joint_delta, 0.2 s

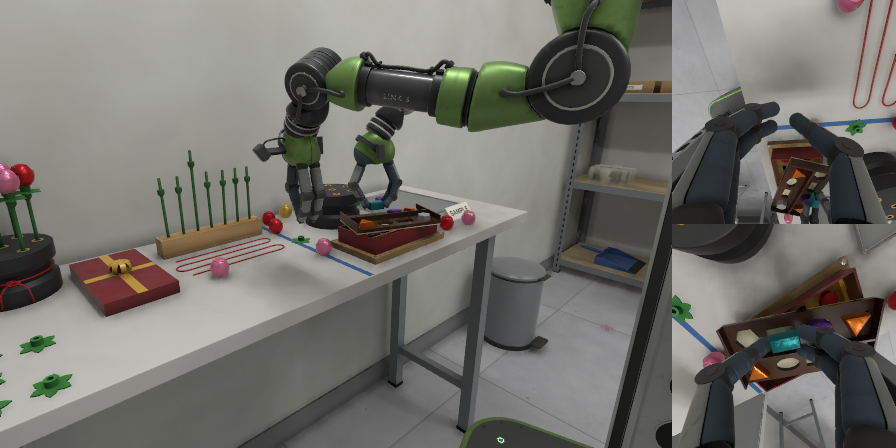R joints -27 0 92 13 -57 157, 465 -2 92, -3 -4 -100, -69 -72 5, 28, tips 0 -23 145, 12 23 146, -12 22 146. L joints 7 -3 101 23 -67 141, 492 236 122, -4 2 -100, 88 -48 -4, 11, tips 0 15 145, 12 -13 146, -12 -14 147. Torso joints 777. Base. Camera 63 819 334, 50 -81 -31, -85 -52 -1

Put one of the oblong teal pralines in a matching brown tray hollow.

R498502494502507501485t500504499i500496500m500497499 L500500500500500500501t500500500i500500500m500500500 B500500500
